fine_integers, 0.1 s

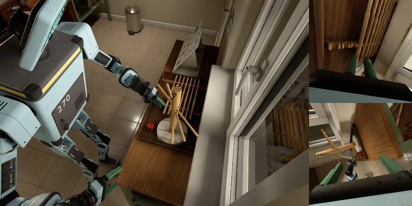R 404 -249 958, 42 83 -37, -17 -33 -93, 110. L 481 252 885, 76 -3 -65, 64 -2 76, 21. Base. Camera 642 -460 1815, -17 60 -78, 96 27 -1
40412,-24883,95812,-19109,4585,-3152,11000,48081,25172,88498,17239,16743,7740,2146,0,0,0

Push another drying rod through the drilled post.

40415,-24888,95811,-19108,4586,-3152,11000,48302,25137,88098,17253,16734,7745,2146,5,7,0
